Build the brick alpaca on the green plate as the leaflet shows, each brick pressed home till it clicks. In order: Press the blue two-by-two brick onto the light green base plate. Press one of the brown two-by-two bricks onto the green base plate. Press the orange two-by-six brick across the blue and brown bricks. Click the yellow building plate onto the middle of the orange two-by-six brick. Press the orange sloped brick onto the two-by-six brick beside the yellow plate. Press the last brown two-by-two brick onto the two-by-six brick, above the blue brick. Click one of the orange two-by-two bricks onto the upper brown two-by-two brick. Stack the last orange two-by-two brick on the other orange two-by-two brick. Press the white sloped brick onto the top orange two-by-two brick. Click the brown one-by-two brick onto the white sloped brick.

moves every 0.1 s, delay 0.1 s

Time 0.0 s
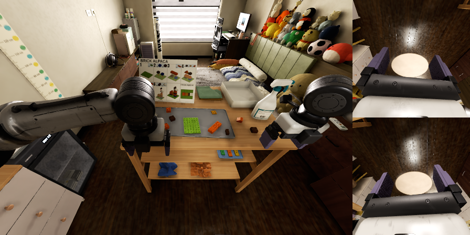C544 R582585306500600500600500501094e636551246 L479583299500600500600500501094e400549279

hold
B502500504
B508500515
B516500530
B525499545
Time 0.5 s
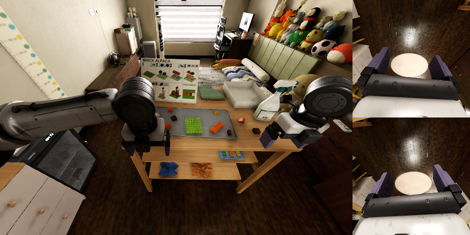C544 R582585306500600500600500501094e636551244 L479583299500600500600500501094e401549280

B532498557
B537497567
B540496574
B541493577
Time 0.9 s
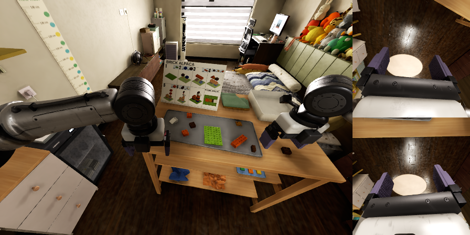C544 R582585306500600500600500501094e635551246 L479583299500600500600500501094e400549279

B539491577
B536490573
B532489567
B526489558
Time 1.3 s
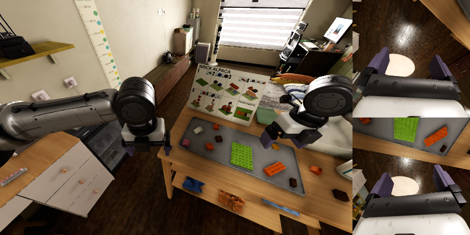C544 R582585306500600500600500501094e636551246 L479583299500600500600500501094e400549279

B520491546
B513494531
B506496516
hold
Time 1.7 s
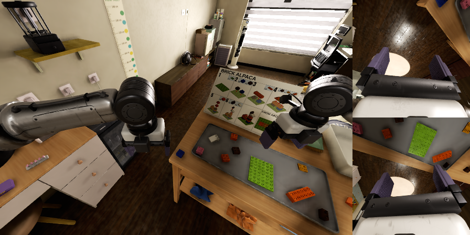C544 R582585306500600500600500501094e636551246 L479583299500600500600500501094e401549279

hold
hold
hold
hold
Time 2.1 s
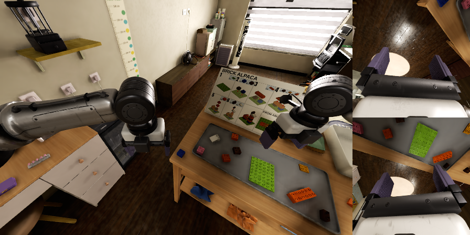C544 R582585306500600500600500501094e636551246 L479583299500600500600500501094e400549279

hold
hold
hold
R492500502500500500460
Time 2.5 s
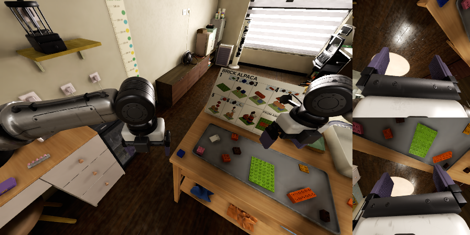C544 R582585306500600500600500501094e636551246 L479583299500600500600500501094e400549279

R483501505500501500460
R470502509500504500460
R460503512500506500460
R450506515500508500462e470488533
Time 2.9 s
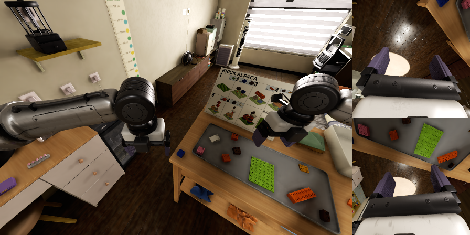C544 R571585309500600500600500496074e630549254 L479583299500600500600500501094e400549279

R443510517500511500500e463488537
R439513518500512500500e459491538
R439517518500513500500e456495537
R440520517500513500500
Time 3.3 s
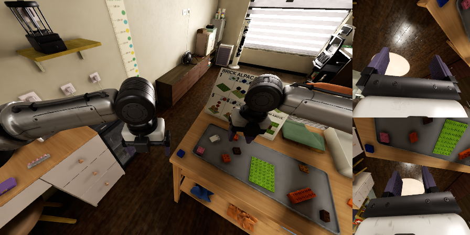C544 R547590316501600500598499480045e613545269 L479583299500600500600500501094e400549279

R442523517501513501500
R443527517501513501500
R446531516500514501500e452509527
R449537515500514500500
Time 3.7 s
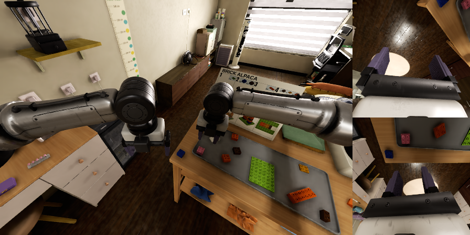C544 R526599322500600500593500464045e598547279 L479583299500600500600500501094e400549279

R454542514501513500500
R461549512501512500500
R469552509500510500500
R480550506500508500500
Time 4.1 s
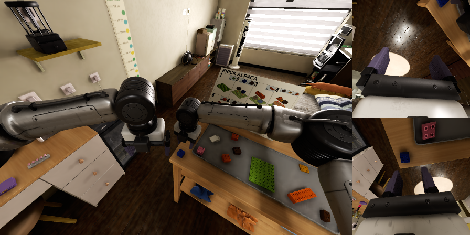C544 R506620328501600499585499447045e576557290 L479583299500600500600500501094e400549279

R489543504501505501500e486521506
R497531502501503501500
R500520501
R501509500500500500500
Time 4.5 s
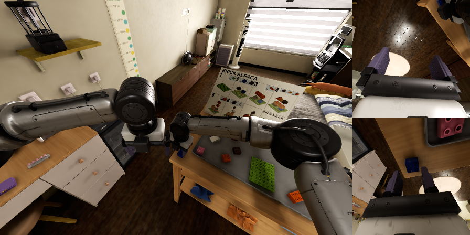C544 R503634329500600500582500442045e572564291 L479583299500600500600500501094e400549279

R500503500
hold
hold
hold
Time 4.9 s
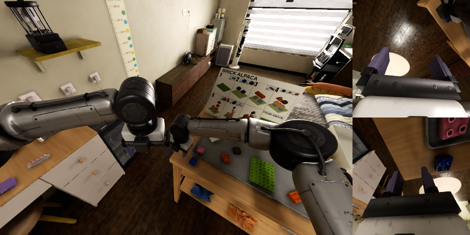C544 R503635329500600500582500443045e572565291 L479583299500600500600500501094e400549279

hold
R504495498
R509490495
R519489488
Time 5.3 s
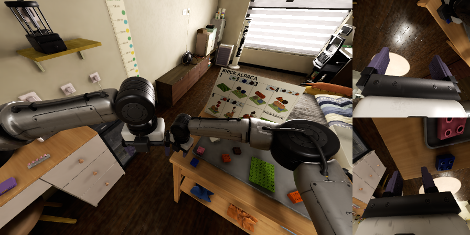C544 R505633328500600500582500443045e574564291 L479583299500600500600500501094e400549279

R529494481
R533500478
R531504479
R521507486
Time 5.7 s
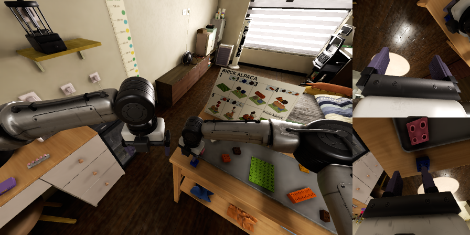C544 R515632321500600500582500443045e585562288 L479583299500600500600500501094e400549279

R511508493e508499497
R503506498e500499500
hold
R500501500500501500500
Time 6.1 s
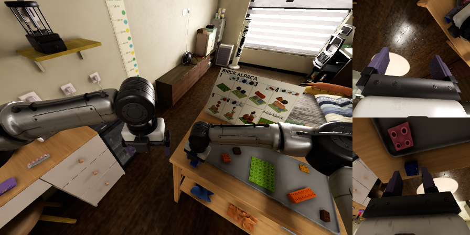C544 R520634318500600500582500443045e590562286 L479583299500600500600500501094e400549279

hold
hold
R500506499
R501512499
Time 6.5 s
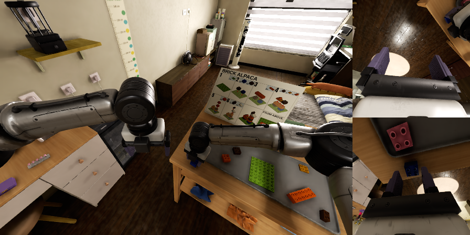C544 R520635318500600500581500442045e590562286 L479583299500600500600500501094e400549279

R501517499
R501516499500500500473
R500511499
R500504500
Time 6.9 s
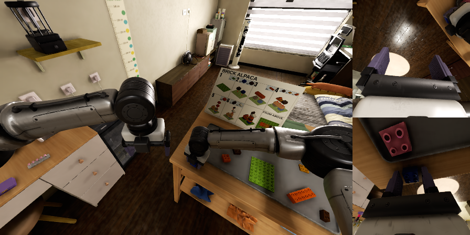C544 R520641318500600500581500442045e590566287 L479583299500600500600500501094e400549279

hold
hold
hold
hold
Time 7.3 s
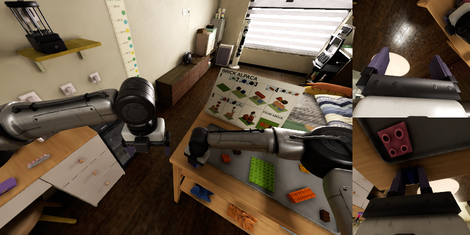C544 R520641318500600500581500442031e590566287 L479583299500600500600500501094e400549279

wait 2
R501492500
R504483499
R516473496500499500500
R530469493
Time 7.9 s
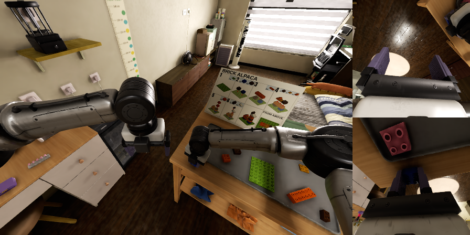C544 R521638317500600500581500442030e591564286 L479583299500600500600500501094e400549279

R546472488499498500500e541480476
R557479485499497499500
R564486483500497499500
R566492482500497500500
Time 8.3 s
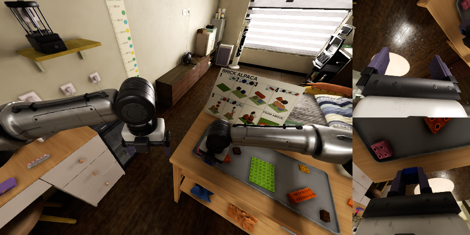C544 R541626312500600500583500445030e613557273 L479583299500600500600500501094e400549279

R567497481
R566502482499497500500e546507453
R565505482499497499500e541509452
R563508483500497499500e536512452
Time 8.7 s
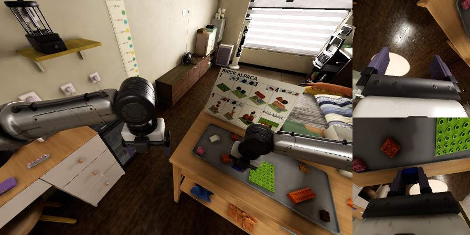C544 R565625306500600500585500448030e629559259 L479583299500600500600500501094e400549279

R555512485500498500500e529513457
R544515488500498500500
R526515494
R511514498
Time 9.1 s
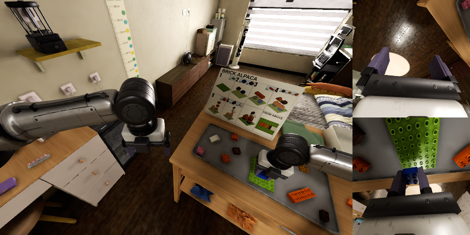C544 R589631299500600500587500451030e642565240 L479583299500600500600500501094e400549279

R503509500
hold
hold
hold
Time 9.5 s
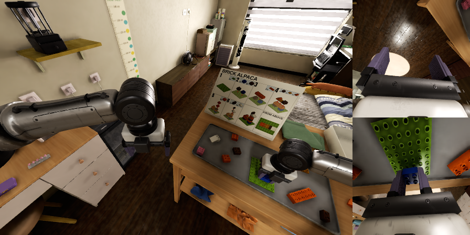C544 R591634299500600500587500451030e642566239 L479583299500600500600500501094e400549279

R499503501
R500506501
R500508500
R500508500
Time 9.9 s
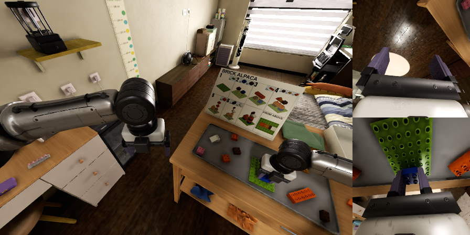C544 R591635299500600500587500451030e642567240 L479583299500600500600500501094e400549279

R500507500
R500505500
R500504500
R500505500
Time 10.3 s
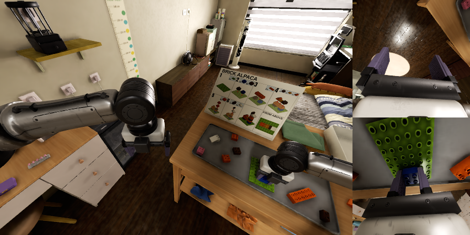C544 R591638299500600500587500451030e642567240 L479583299500600500600500501094e400549279

R499508499
R499512498
R499511498
hold
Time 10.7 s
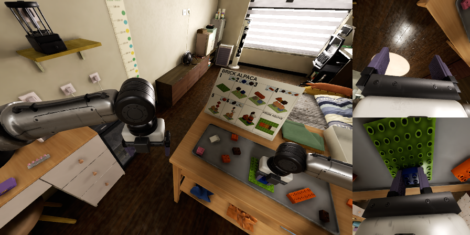C544 R591639299500600500587500451030e642568240 L479583299500600500600500501094e400549279

R499506499
R500501500
R500500500
hold
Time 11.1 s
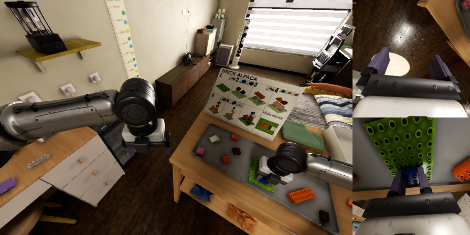C544 R591639299500600500587500451030e642568240 L479583299500600500600500501094e400549279

hold
hold
R500500500500500500510
R500500500500500500508
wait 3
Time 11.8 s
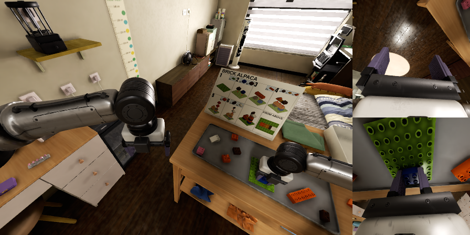C544 R591639299500600500587500451030e642568240 L479583299500600500600500501094e400549279

hold
R500499500500500500507
R500492500
R499484501500499500500
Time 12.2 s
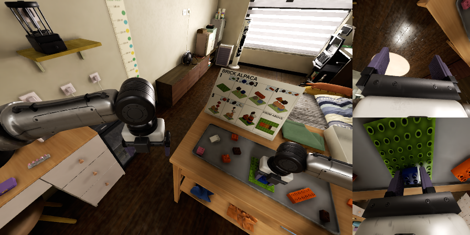C544 R591639299500600500587500451038e642568240 L479583299500600500600500501094e400549279

R497477507500496500500e498489502
R493475516500493500500
R486477531500488500500
R479483545500484500500
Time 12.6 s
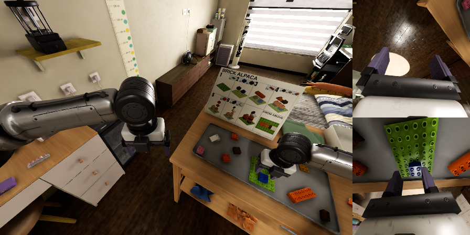C544 R589629304500600500590500457045e641564242 L479583299500600500600500501094e400549279

R475492555500481500500
R474500557500481500500e462494549
R477510548500483500500
R483516537500486500500
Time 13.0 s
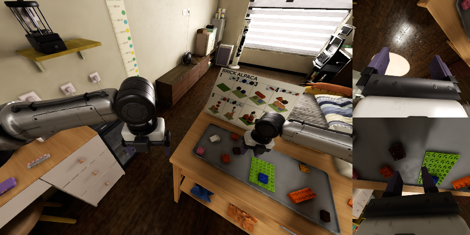C544 R578627327500600500599500485045e625561263 L479583299500600500600500501094e400549279

R491519521500491500500
R497516509501495500500
R500510501
hold
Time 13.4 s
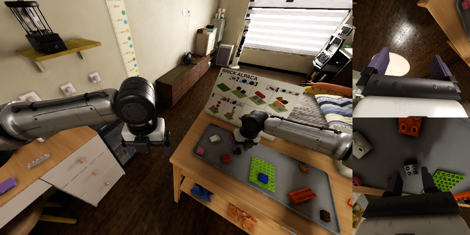C544 R575633333500600500600500494045e620564269 L479583299500600500600500501094e400549279

R500501500
hold
R500501500
R501506500
R501513500
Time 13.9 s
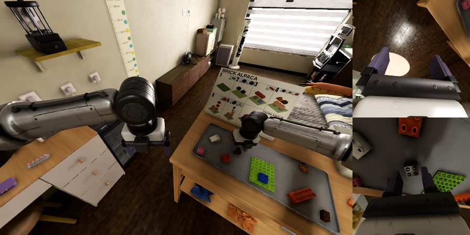C544 R575634333500600500600500494045e620565269 L479583299500600500600500501094e400549279

R500516500
R500515500500500500473
R500510499
hold
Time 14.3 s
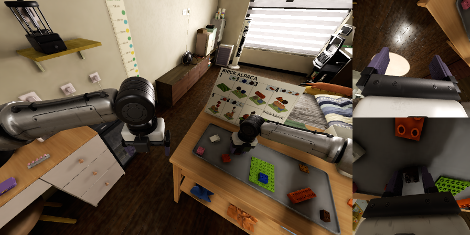C544 R575640333500600500600500494045e620568269 L479583299500600500600500501094e400549279

R500501500
hold
hold
hold
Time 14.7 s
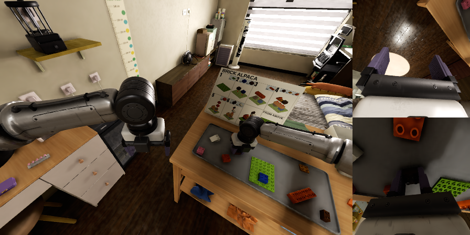C544 R575640333500600500600500494031e620568269 L479583299500600500600500501094e400549279

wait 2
R500493500
R501485499
R506479496500504500500e505486494
R513479490499508500500e511487488
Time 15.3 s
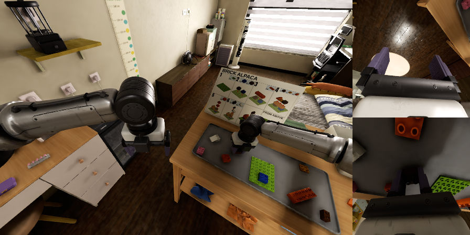C544 R576636333500600500600500493030e621565268 L479583299500600500600500501094e400549279

R523481480500513500500e522490476
R533486471500517500500e529496468
R539494466500520500500e533499460
R539501466499520500500e529503462
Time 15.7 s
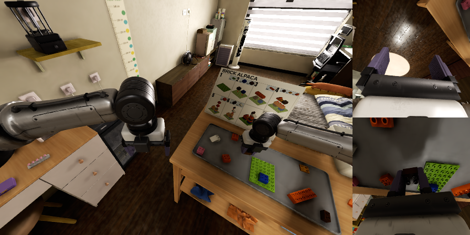C544 R584630326500600500597500477030e628562260 L479583299500600500600500501094e400549279

R532510472499518500500
R523516481500514500500
R512518490500508499500
R504514497
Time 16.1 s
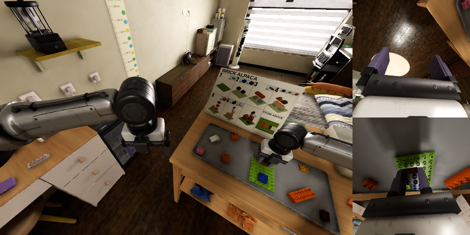C544 R598634314500600500588500452030e639566246 L479583299500600500600500501094e400549279

R500507500
hold
hold
R500502500
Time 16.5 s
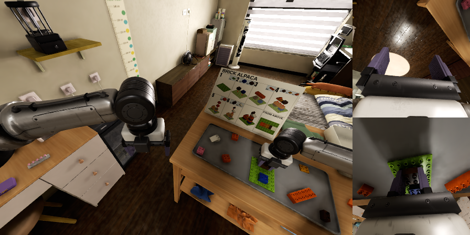C544 R599637313501600500587499451030e638566246 L479583299500600500600500501094e400549279

R500504500500500501500
R500505500
R500504500
R500508499
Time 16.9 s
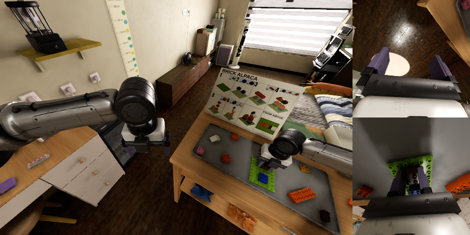C544 R599638313500600500587500451030e639567246 L479583299500600500600500501094e400549279

R499513498
R499512498
hold
R500506499
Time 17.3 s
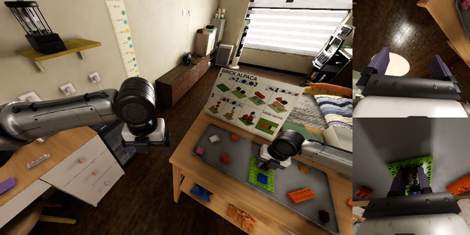C544 R598639313500600500587500451030e638567246 L479583299500600500600500501094e400549279

R500502499
R500501500
hold
hold
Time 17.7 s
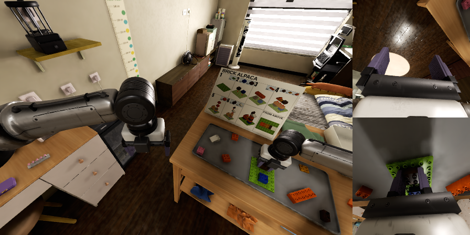C544 R599639313500600500587500451030e639567246 L479583299500600500600500501094e400549279

R500501500500500500510
R500501500500500500508
hold
hold
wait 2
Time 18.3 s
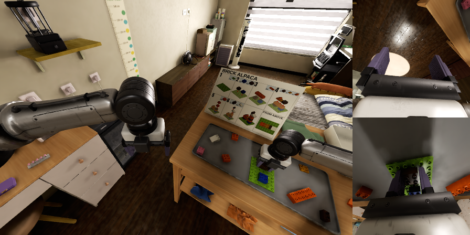C544 R599639313500600500587500451038e638567247 L479583299500600500600500501094e400549279

R500495500500500500507
R500487500
R502478497500503500500e503490493
R506471493500508500500
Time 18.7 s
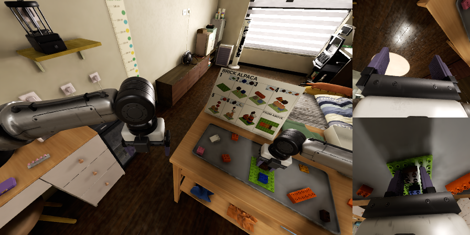C544 R599636313500600500587500451045e639566245 L479583299500600500600500501094e400549279

R514472482500516500500
R525480468500526500500
R534492455499533500500
R538502449499536500500
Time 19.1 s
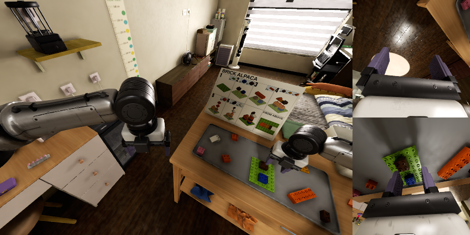C544 R606626304500600500570500429045e646567230 L479583299500600500600500501094e400549279

R535509453500535500500
R529514461500531500500
R520515474500522500500
R511514486500513500500
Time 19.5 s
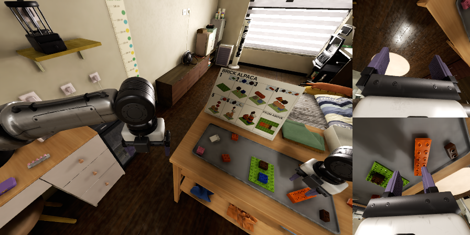C544 R619630286500600500531500405045e651574210 L479583299500600500600500501094e400549279

R505510495500506500500
hold
R500502500
hold
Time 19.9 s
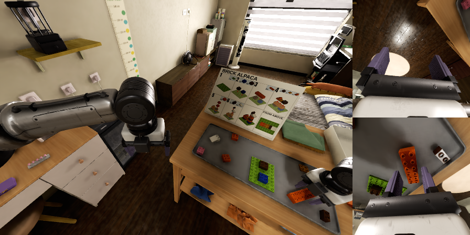C544 R622633284500600500523501403045e651575208 L479583299500600500600500501094e400549279

hold
hold
R500507501
R501513501499500499500
R500517500
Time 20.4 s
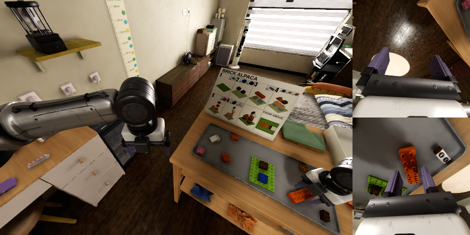C544 R621635284500600500523500403045e651575209 L479583299500600500600500501094e400549279

R500516500500500500473
R500511500
R500505500
hold
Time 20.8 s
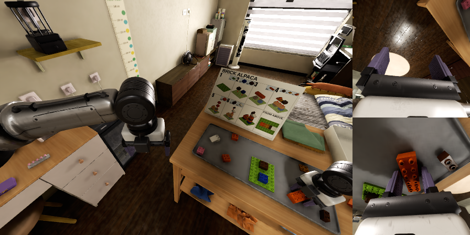C544 R621640284500600500523500403041e651575210 L479583299500600500600500501094e400549279

hold
hold
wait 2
R500492500500499500500
R498483502500497500500
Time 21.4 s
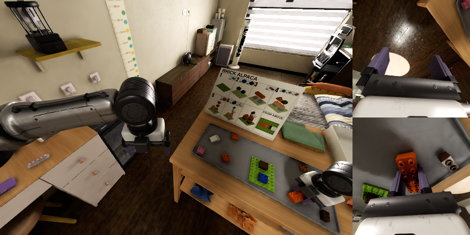C544 R621641284500600500523500403030e651575210 L479583299500600500600500501094e400549279

R490472509500490500500
R480466517500481500500
R468465528500472500500
R459471534500466500500e489478547
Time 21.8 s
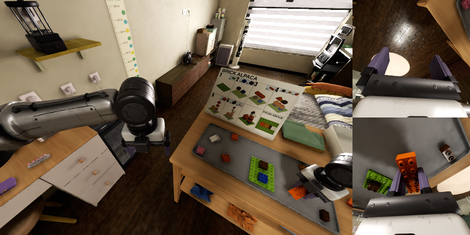C544 R617631287500600500536500407030e651573213 L479583299500600500600500501094e400549279

R456483537500465500500e484476553
R458495535500466500500
R467512527500472500500
R478523518500479501500
